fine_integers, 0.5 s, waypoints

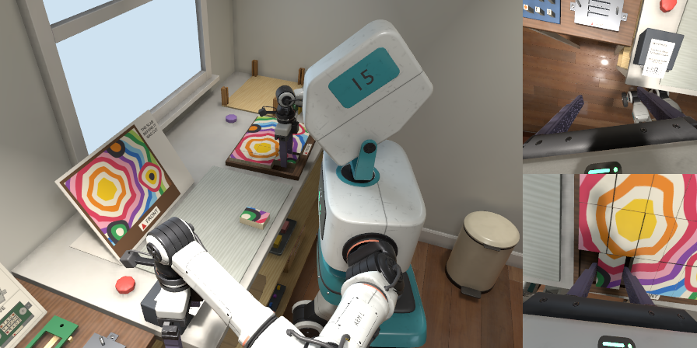R 235 -502 887, -6 2 -100, -26 -97 0, 61. L 419 340 1052, 0 0 -100, 0 -100 0, 128. Base. Camera 244 796 1805, 5 -79 -61, -100 -7 1
23541,-50248,88722,-31018,4050,995,6123,41901,34042,105239,31414,16,8,12800,0,0,0

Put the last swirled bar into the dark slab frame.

23503,-50142,90840,-31029,4059,1000,6123,41909,34030,105218,31415,16,8,12800,-1,-2,2
